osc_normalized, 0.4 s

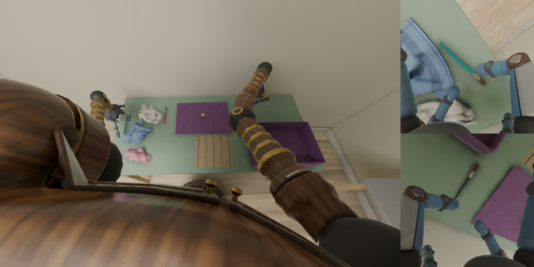R 836 -130 988, 0 0 -100, -6 100 0, 50, tips 0 -35 165, 146 0 158, 0 34 164, -143 0 160. L 460 793 861, 0 0 -100, -41 91 0, 54, tips 0 37 168, 146 0 158, 0 -37 168, -146 0 158. Base. Head 17 63. Camera 98 24 1784, 43 13 -89, 29 -96 0

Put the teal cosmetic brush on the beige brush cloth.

[0.055, -0.042, -0.003, 0.000, 0.000, 0.000, 0.60, 0.000, 0.030, -0.011, 0.000, 0.000, 0.000, 0.000, -0.038, 0.001, 0.000, 0.000, 0.000, 0.003, 0.002, -0.049, 0.000, 0.000, 0.000, 0.60, 0.000, -0.056, -0.023, 0.000, 0.000, 0.000, 0.000, 0.035, -0.018, 0.000, 0.000, 0.000, 0.000, 0.000, 0.000, 0.000, 0.000]
